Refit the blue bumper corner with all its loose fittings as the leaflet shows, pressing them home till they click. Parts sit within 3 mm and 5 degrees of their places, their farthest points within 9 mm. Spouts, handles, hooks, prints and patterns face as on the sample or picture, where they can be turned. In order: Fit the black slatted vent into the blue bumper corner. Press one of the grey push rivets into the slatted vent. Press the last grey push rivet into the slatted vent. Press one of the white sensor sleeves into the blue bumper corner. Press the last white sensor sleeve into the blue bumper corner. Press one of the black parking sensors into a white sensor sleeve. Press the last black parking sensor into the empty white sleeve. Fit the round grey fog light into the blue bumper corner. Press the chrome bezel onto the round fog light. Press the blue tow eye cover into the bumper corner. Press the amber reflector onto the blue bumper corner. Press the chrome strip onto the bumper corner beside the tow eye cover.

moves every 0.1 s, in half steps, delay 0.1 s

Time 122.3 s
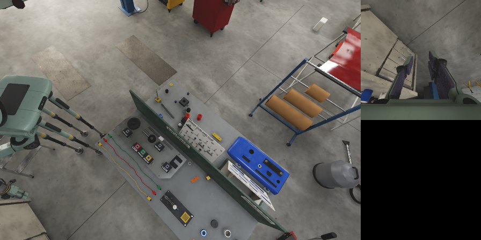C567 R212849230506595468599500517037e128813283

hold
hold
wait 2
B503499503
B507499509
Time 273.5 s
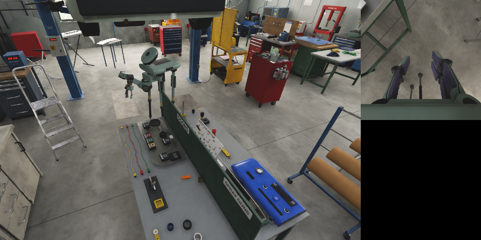C536 R340774748485596476407494536052e304741836

B572477516
B574476517
B573477517
B574477517
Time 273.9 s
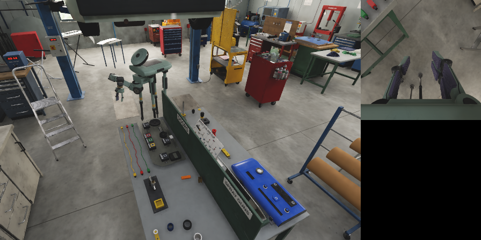C536 R316774730486596476405494531052e275741817

B574477517
B575476517
B575476518
B574476517
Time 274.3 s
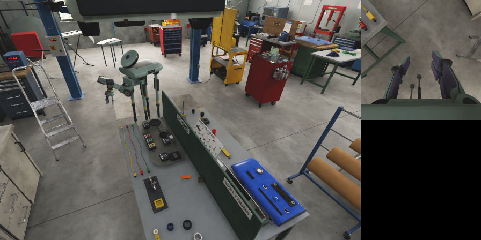C536 R293774711487596475404494526052e247741795

B573476517
B573476517
B572477517
B570478516
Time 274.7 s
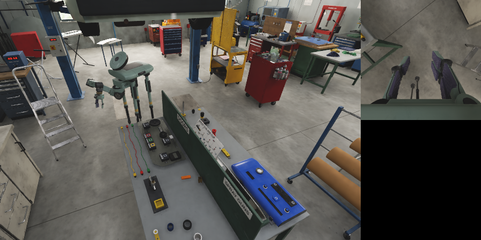C536 R270774691489596474402494521052e221741773

B568478516
B566479515
B566479515
B564480515
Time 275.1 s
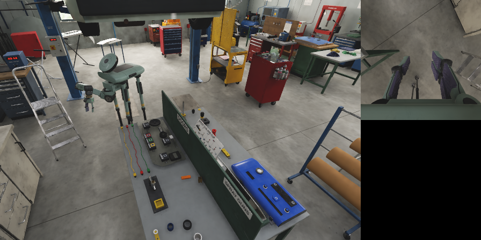C536 R251774671490596474402494517052e197741750

B563480515
B560480514
B556481513
B553483512
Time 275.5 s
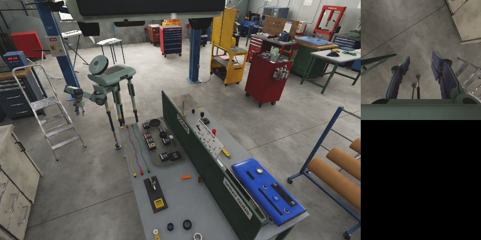C536 R233774652491596473401494513052e177741729

B552483512
B549484511
B547485511
B543486510
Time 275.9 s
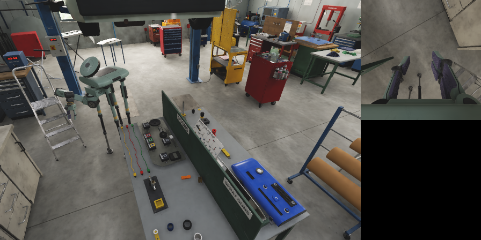C536 R219774636492596473401494509052e160741711

B540487510
B536488508
B534489508
B530490507
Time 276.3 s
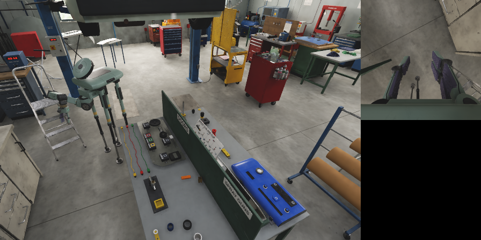C536 R209774623493596473400494506052e148741696

B527491506
B522493505
B519494505
B516495504
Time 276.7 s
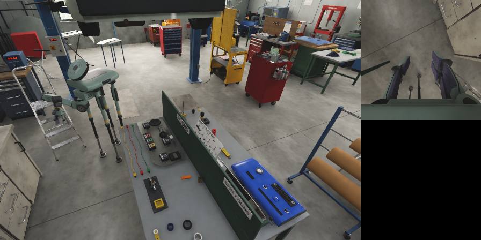C536 R202774614493596473400494504052e140741686

B513496503
B508497502
B504498501
hold
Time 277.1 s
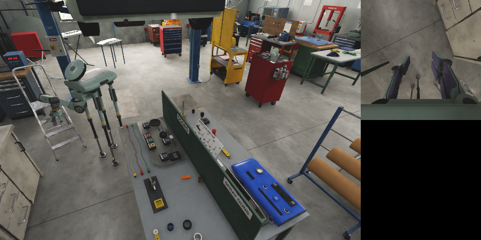C536 R199774609494596473400494503052e136741681

hold
hold
B501500501
B504499504
B509499509
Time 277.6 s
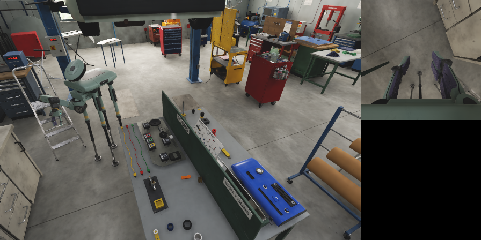C536 R199774609494596472400494503052e136741681

B514498515
B519498520
B524497525
B529497529
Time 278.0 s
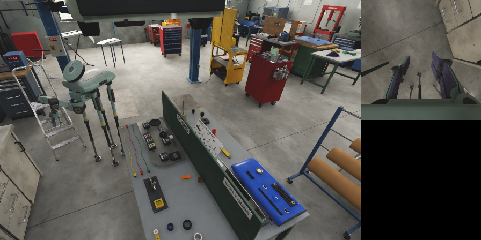C536 R201774603495596472400494499052e135741672

B534496534
B538496539
B542496545
B546496548
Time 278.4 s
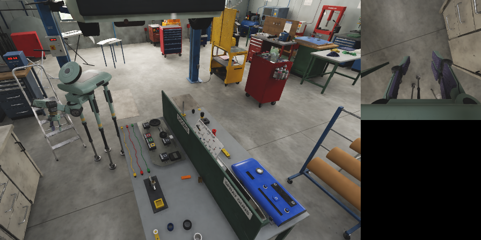C536 R207774588497596472401494490052e135741650

B550495552
B554495556
B557495560
B561495563
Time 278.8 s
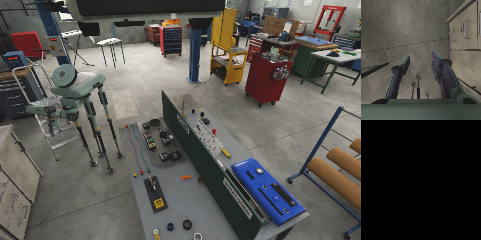C536 R220774567502596472403494475052e139741617

B563495566
B566495569
B568495571
B572495575
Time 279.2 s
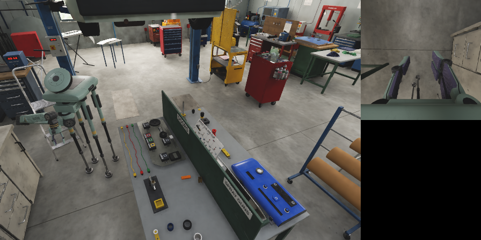C536 R240774542507596473410494457052e151741576

B573495576
B573495576
B575495578
B577495580
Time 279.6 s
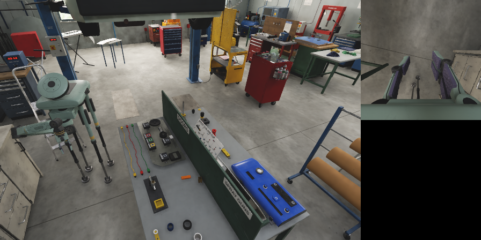C536 R269774520513596475422494438052e174741532

B577495580
B577495580
B577496580
B577495581
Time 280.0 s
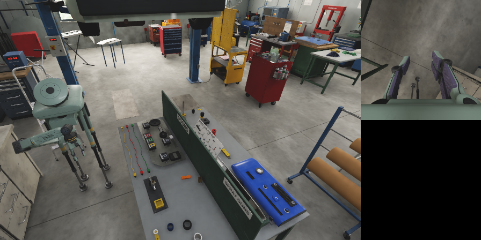C536 R304774503518596479439494421052e209741494

B577495580
B575495578
B572495575
B571495575
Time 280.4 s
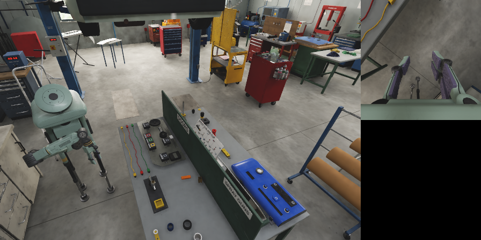C536 R341774495523596484459494409052e251741464

B569495572
B567495569
B564495566
B561495564
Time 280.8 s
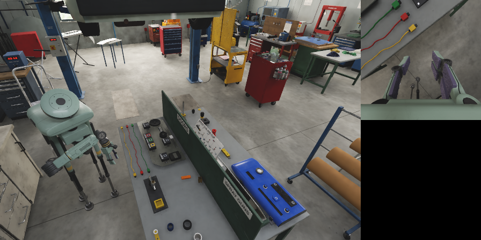C536 R377774496526596489479494402052e295741446

B556495559
B555495557
B550496553
B546496548
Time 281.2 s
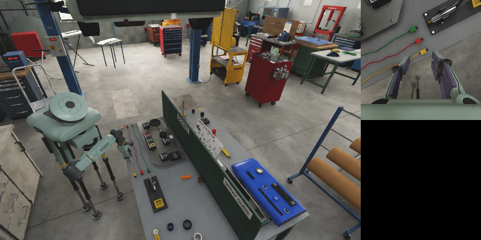C536 R405774503527596494497494400052e334741439

B541496543
B538496540
B534496535
B529497530
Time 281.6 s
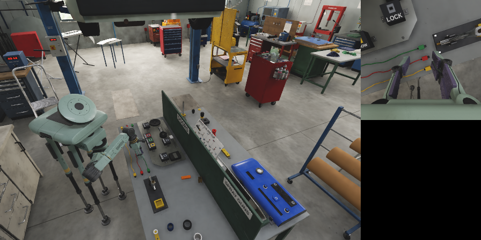C536 R426774511528596497510494401052e364741438

B524497525
B519498520
B514498515
B510499510
